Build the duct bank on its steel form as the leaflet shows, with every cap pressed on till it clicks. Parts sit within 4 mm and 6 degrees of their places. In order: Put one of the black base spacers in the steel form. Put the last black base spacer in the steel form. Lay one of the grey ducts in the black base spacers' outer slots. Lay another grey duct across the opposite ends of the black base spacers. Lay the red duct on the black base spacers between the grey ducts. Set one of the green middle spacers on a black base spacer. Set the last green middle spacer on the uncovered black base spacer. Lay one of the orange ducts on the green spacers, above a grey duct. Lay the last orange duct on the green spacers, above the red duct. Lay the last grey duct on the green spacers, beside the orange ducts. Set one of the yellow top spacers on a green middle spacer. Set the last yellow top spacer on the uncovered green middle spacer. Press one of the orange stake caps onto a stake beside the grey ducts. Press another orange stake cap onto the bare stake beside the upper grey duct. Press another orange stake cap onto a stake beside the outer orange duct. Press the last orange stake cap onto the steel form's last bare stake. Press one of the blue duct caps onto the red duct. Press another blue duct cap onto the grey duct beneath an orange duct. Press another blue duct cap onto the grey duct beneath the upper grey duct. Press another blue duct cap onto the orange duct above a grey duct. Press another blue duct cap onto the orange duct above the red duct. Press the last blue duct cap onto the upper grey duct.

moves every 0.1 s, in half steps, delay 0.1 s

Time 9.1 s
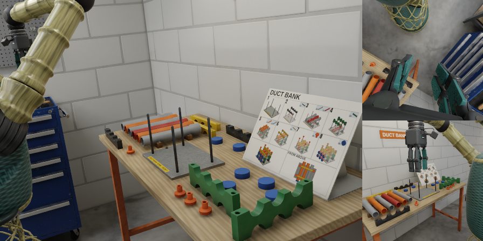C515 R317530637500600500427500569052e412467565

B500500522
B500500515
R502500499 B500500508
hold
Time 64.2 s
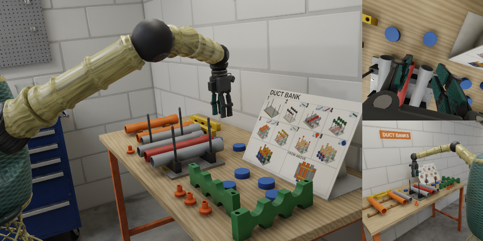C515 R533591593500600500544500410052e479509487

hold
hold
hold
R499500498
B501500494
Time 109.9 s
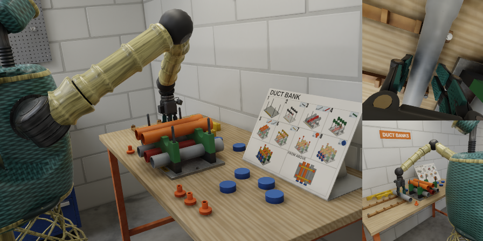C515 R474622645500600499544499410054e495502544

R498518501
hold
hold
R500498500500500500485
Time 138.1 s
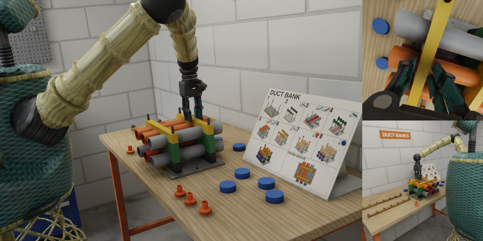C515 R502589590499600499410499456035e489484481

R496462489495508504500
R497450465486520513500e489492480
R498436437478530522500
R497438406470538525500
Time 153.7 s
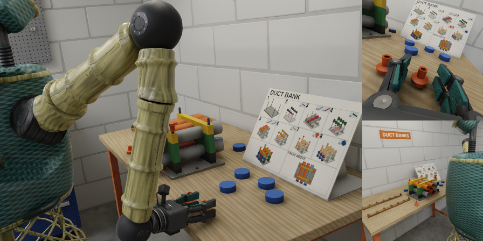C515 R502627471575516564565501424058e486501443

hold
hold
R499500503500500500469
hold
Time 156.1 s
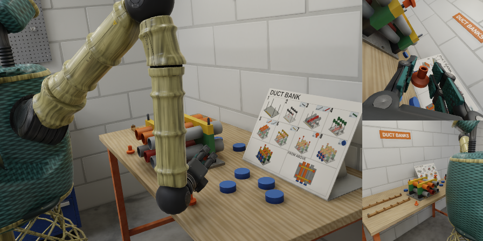C515 R508598499534491594558423472036e482483460

R511458564494478434500e491488503
R512460561496480434500e491490503
R515462563499484435500e492492501
R513462563503484434500e495494498
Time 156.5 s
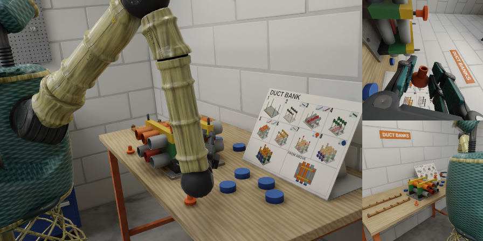C515 R511590513512483598517403482036e480481461

R511464562505486433500e497498497
R511468564505488433500e499498496
R511472564506490432500e501502496
R511474564508490432500e503506497
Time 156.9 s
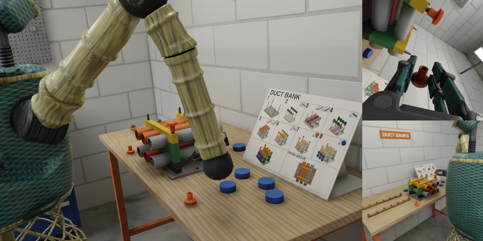C515 R514582527492479597469408477036e480481460

R509478564511492433500e507512496
R508482567513492434500e512514498
R506490568515492433500e516520499
R506496568515494433500e520524502
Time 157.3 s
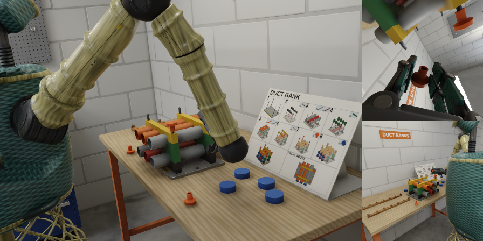C515 R516578542473479594430437466036e483484460

R506504566517496437500e523526505
R504510560518496441500e525530506
R500516549515498451500e523530505
R498518537512498460500e517522507
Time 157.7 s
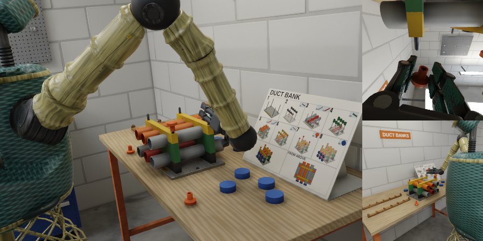C515 R517579555460482590412480457036e488490461

R497514522508500474500e512516504
R498508513506500485500
R498502507502500493500
hold
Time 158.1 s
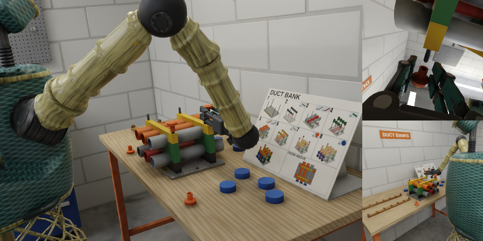C515 R516582560457484589410498456036e490493461

hold
hold
R500508500
R500518500
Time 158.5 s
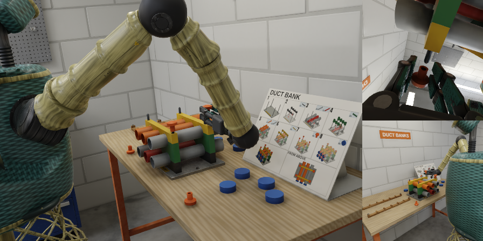C515 R516582560456484589410499456036e490493462

R498522501
R498522501
R498522501e511514509
R498524501
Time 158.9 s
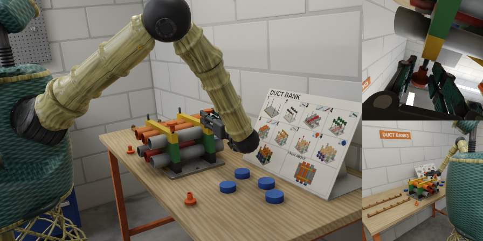C515 R516587560456484589410499456036e493497462

R499522503
R500518500
R500518500498500501500
R500520500
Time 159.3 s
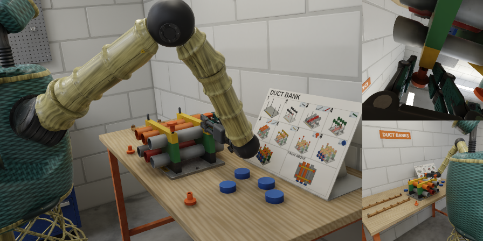C515 R516590560456483588410499456036e494500462

R500522500
hold
hold
hold
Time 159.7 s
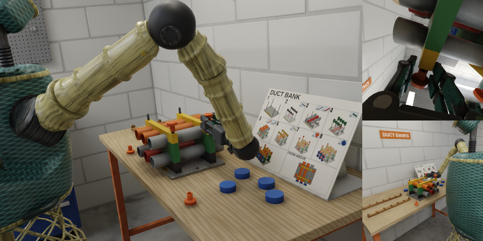C515 R516591560457482588410499456036e495501462

R499508498
R499500498
R500496500e496486508
Re499490509
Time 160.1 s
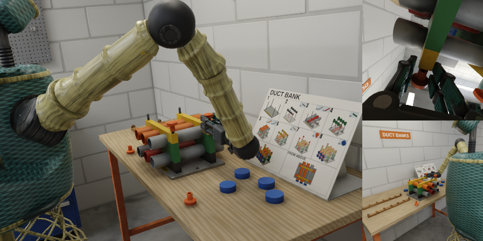C515 R516591560456484589410499456036e494499462

R498494501
hold
hold
R498496501503500501500
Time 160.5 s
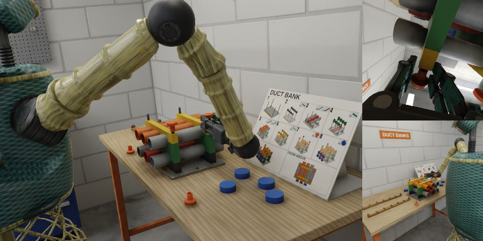C515 R516591560456485589410499456036e494498463

R499498503505500502519
hold
hold
hold
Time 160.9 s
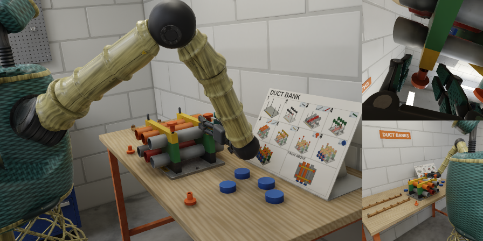C515 R516590560456482588410499456055e495500462

R499500498
R506498485
R513496470
R518496460e495502485
R518496460e494498489
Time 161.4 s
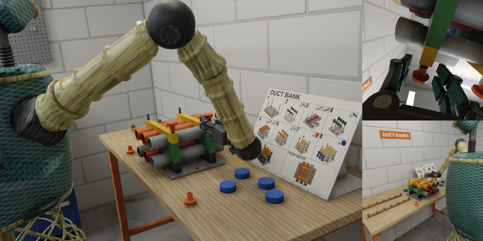C515 R519590556457482588410499456055e493500459

R512486468494494508500
R505472477487488517500
R502454474478482529500e482450534
R501440466469474538500e476438548
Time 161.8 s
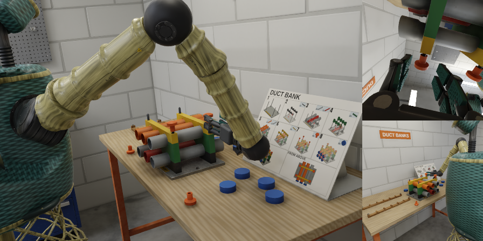C515 R521586549453484587414487451055e491494462

R500434458462472543500e474434555
R498434452460472545500e472448529
R496436446458472544500e470464500
R496442440457472542503e471476478
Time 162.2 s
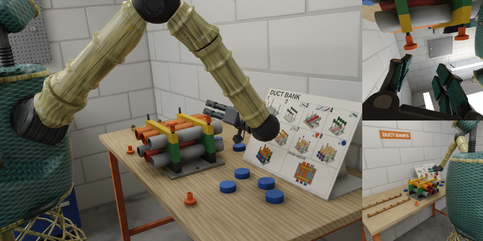C515 R522573540442490581432452445055e486483469

R494450434455474541500e473480471
R491458431452476540500e476480485
R487468426449476536500e480482490
R485480425446476535500e485486494
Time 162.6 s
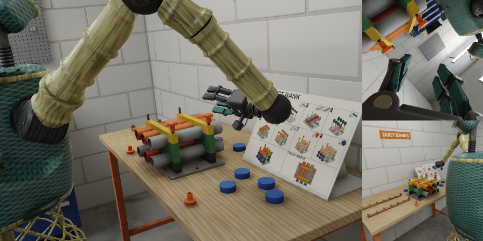C515 R520562523428498569465414462058e478477464

R480498422446478533500e492496488
R479518425445480531500e494514458
R477538432445482529500e501526453
R477556440442482528500e512528475
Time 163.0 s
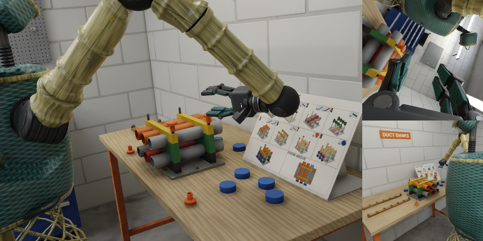C515 R516562507418505557492400498058e477478458

R478566455439484525500e525518519
R478572465438484523500
R476574472437484519500
R477576476436486518500
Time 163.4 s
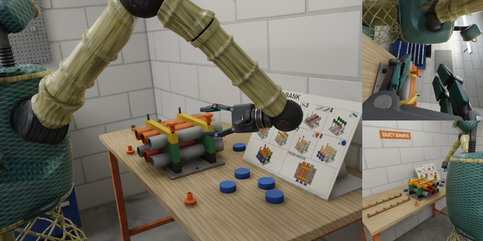C515 R512577496411511543509410542058e483481468

R478578478436488516500
R480580479434488512500
R485580480436490509500
R485580482437492507500
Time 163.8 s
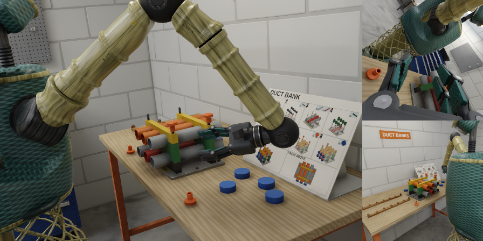C515 R508594491406518528512441580058e493487490

R482576485438492504500e536546619
R484570491441492501500e531548614
R487558494451494500500
R491544492461496498500
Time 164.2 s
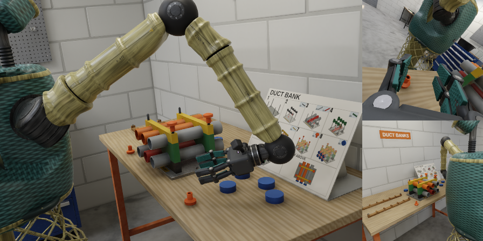C515 R505608489404523515510479597058e499495509

R494530494474498498500
R496516499485498499500
R496508501493500498500
R498502501
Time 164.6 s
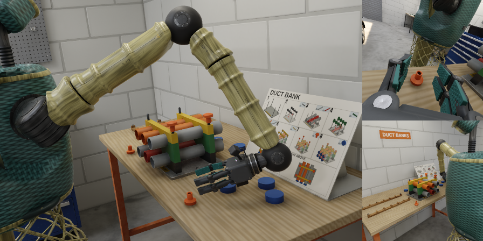C515 R503616487404526507507501600058e501501520

hold
hold
R490508501
R480520503500498500500
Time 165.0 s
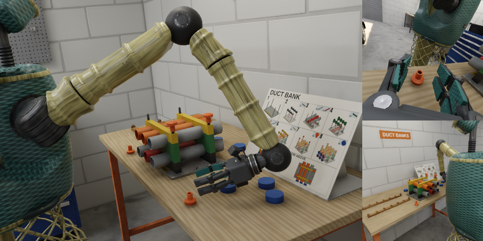C515 R503616487404526507508501600058e502501520

R473532503
R470536504
R472530503499500498500
R477522501
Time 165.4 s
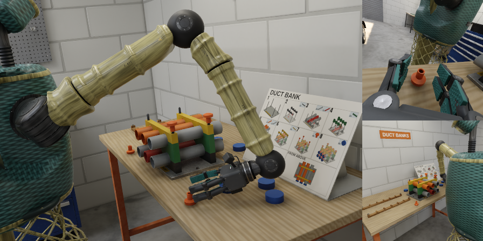C515 R497623488404526506507501600058e503505520

R481516500
R485510501
hold
R498500501
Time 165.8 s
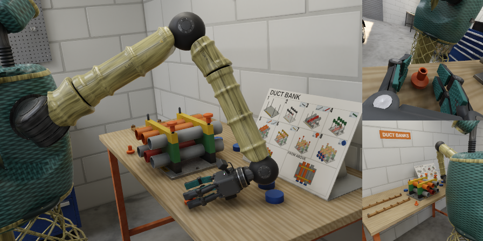C515 R494627488404527506507501600058e503505521

R498500501500500500469
hold
hold
hold
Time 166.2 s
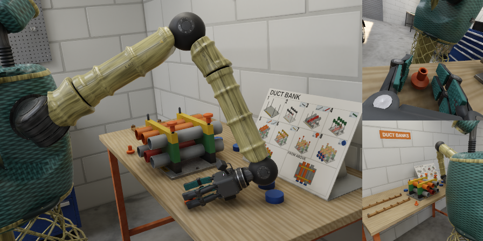C515 R494627488404527506507501600036e504506520

hold
hold
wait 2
R500482500
R500464500
